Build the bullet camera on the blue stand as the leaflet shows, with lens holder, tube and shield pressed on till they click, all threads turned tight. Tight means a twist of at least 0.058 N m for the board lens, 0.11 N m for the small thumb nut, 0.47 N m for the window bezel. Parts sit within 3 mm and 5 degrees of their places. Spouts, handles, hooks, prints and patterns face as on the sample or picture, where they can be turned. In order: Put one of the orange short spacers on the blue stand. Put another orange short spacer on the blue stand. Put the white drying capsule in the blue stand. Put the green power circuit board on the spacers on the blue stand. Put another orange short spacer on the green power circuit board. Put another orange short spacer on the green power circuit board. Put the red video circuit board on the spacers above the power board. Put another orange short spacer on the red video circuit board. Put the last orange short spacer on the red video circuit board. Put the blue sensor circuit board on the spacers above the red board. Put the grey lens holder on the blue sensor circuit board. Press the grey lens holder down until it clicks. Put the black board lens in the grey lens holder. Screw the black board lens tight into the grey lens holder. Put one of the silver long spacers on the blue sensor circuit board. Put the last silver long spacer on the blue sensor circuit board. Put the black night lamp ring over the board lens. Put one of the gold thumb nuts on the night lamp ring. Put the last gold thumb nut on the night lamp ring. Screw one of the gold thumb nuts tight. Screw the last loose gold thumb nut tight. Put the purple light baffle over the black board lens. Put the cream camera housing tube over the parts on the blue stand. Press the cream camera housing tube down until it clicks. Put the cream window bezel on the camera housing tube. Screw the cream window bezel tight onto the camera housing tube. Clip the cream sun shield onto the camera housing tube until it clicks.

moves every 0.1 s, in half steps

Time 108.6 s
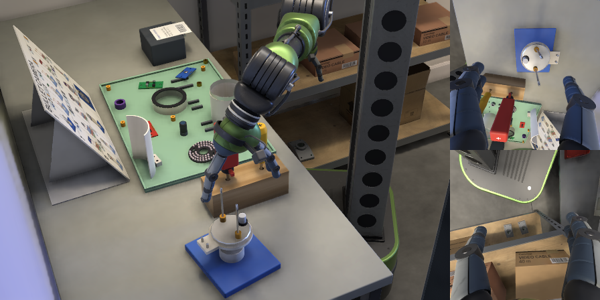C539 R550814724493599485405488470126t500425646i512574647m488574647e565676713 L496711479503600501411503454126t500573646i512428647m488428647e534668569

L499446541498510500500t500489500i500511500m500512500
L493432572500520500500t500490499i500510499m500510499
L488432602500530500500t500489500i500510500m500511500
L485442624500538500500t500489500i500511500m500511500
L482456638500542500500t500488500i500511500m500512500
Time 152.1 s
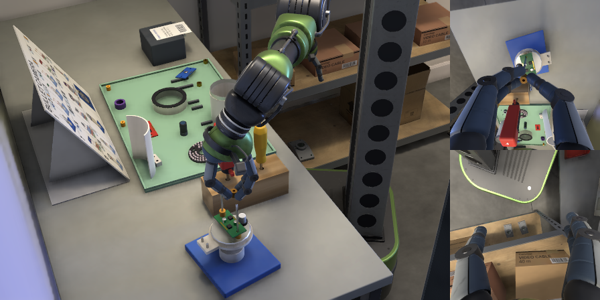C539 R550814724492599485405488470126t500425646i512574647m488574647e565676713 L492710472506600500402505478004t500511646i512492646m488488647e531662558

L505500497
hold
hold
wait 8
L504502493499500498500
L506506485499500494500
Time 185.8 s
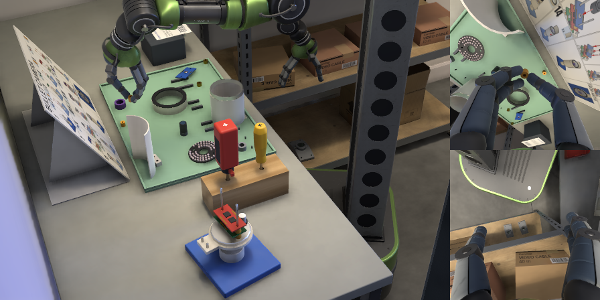C539 R550814724492599485405488470126t500425646i512574647m488574647e565676713 L429723576505600500405505530004t500511646i512488647m488492646e524674599

L557446372498486500500
L559446372499486498500
L559448370500486498500
L561452371500486500500
L565456371500486500500
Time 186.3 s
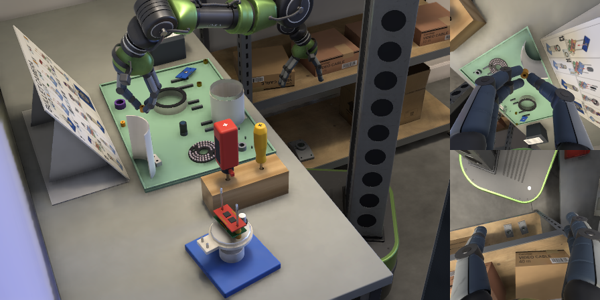C539 R550814724493599485405488470126t500425646i512574647m488574647e565676713 L441711547505600500402505520004t500511646i512488647m488492646e525673592

L569460372498484500500
L571464373498484500500
L575470374499482498500
L577474372498480500500
L583482376500476500500
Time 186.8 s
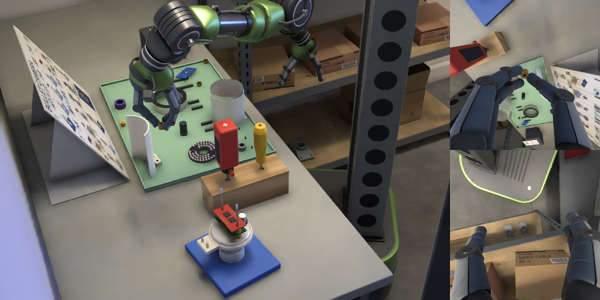C539 R550814724493599485405488470126t500425646i512574647m488574647e565676713 L454705523505600501401505509004t500511646i512488647m488492646e524671582

L588490377500474500500
L591500382500472500500
L595508385499470498500
L595516391498468500500
L593524403498468500500
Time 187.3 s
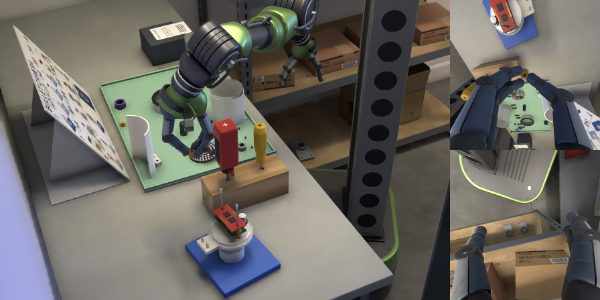C539 R550814724493599485405488470126t500425646i512574647m488574647e565676713 L471704498505600502401505490004t500511646i512488647m488492646e527668571

L579528424498470500500
L559528448498474500500
L535520471498482500500
hold
hold
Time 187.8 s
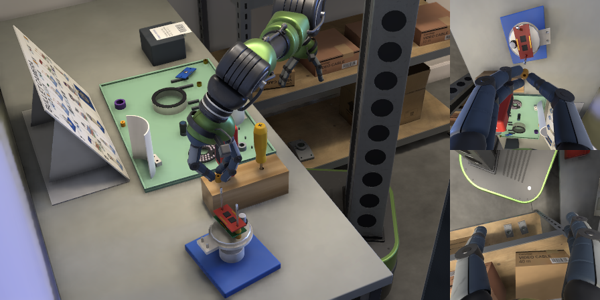C539 R550814724492599485405488470126t500425646i512574647m488574647e565676713 L484710485505600503404505472004t500511646i512488647m488492646e530667568

hold
hold
hold
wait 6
L505504495501500496500
L507510487499500494500
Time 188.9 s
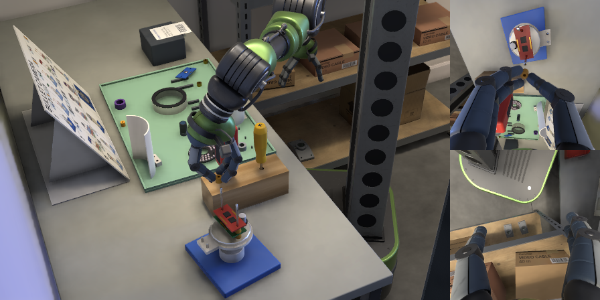C539 R550814724493599485405488470126t500425646i512574647m488574647e565676713 L484710485505600502404506472004t500511646i512488647m488492646e530667568

L507516487499500494500
L506520491
L504532499
L504544501
L503560503
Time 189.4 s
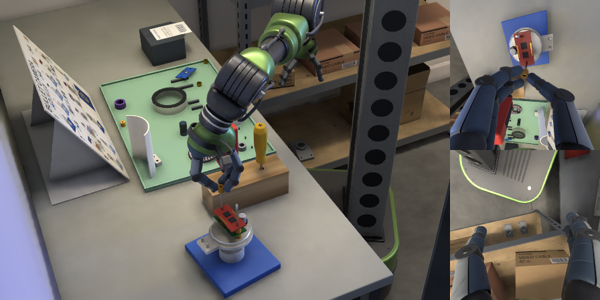C539 R550814724493599485405488470126t500425646i512574647m488574647e565676713 L485716483508600502404508472004t500511646i512488647m488492646e529666566

L501566502
L501558502
L501544502t500499500i500503499
L501524502i500501500
Lt500501500i500499500m500499500
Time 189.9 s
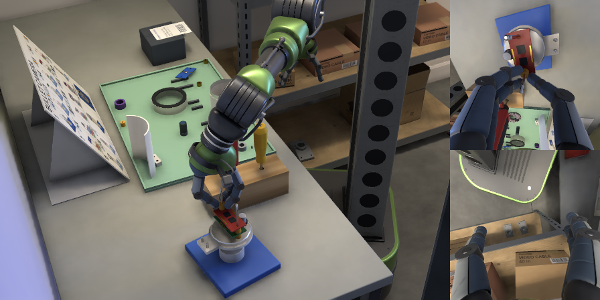C539 R550814724493599485405488470126t500425646i512574647m488574647e565676713 L485727483508600502404508472005t500512646i512488647m488492646e530666567

L501502502t500502500i500498500m500497500
Lt500504500i500496500m500496500
Lt500505500i500495500m500495500
Lt500505499i500497499m500495500
hold
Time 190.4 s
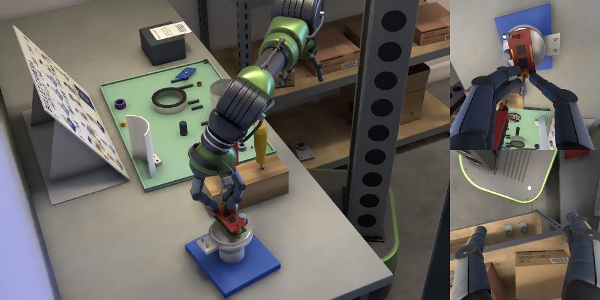C539 R550814724493599485405488470126t500425646i512574647m488574647e565676713 L485727483508600502404508472014t500516646i512483647m488487646e530666567

Lm500497501
Lt500500501i500501500
Lt500499500
Lt500499500
hold
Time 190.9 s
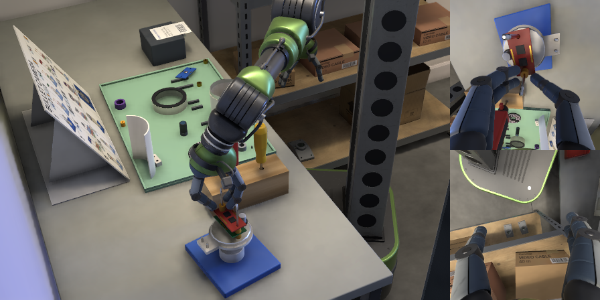C539 R550814724493599485405488470126t500425646i512574647m488574647e565676713 L485727483508600502404508472016t500517645i512484647m488484647e530666567

hold
hold
L501472502
L501444502
L501412502
L496398509
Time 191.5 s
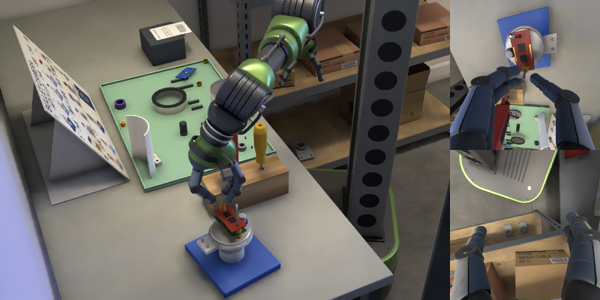C539 R550814724493599485405488470126t500425646i512574647m488574647e565676713 L485721483508600502404508472016t500517645i512484647m488484647e530666567

L473406537500506500500
L445424569500512500500t500503500i500497500m500497500
L424444597500518500500
L414454611500522500500
L415466620502526500500
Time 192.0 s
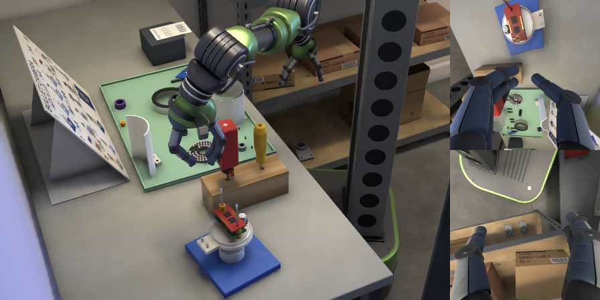C539 R550814724493599485405488470126t500425646i512574647m488574647e565676713 L474706496508600501402508480021t500520645i512482647m488482647e527668573

L418472623502528500500
L421480627502530500500
L424486630501532502500
L428496633501534502500
L432502634501536502500
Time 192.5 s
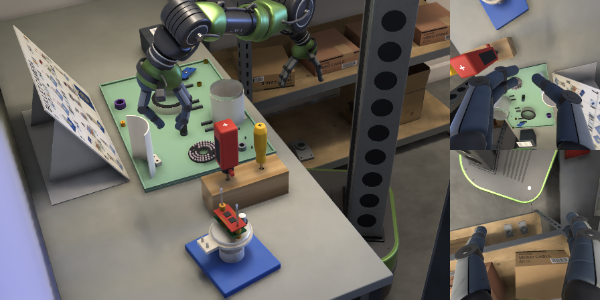C539 R550814724493599485405488470126t500425646i512574647m488574647e565676713 L458702521508600499400508501021t500520645i512481647m488481647e525671583

L434510634502536500500
L436518635502538500500
L439526636502540500500
L442534634501540502500
L444542633501540502500
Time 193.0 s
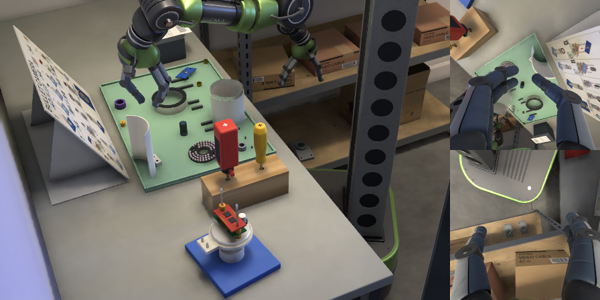C539 R550814724493599485405489470126t500425646i512574647m488574647e565676713 L444706548507600498404508527022t500520645i512481647m488481647e525673592

L445550629501540502500
L446560625501542502500
L447568621501542502500
L448576617503540503500
L447582613504540501500
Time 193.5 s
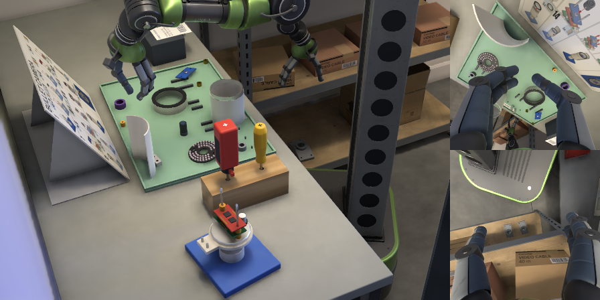C539 R550814724493599485405488470126t500425646i512574647m488574647e565676713 L433718573506600497416507554022t500520645i512481647m488481647e523674598

L445590604502538500500
L445598596501536502500
L446604582501532502500
L451606569501528502500
L464594547501520502500
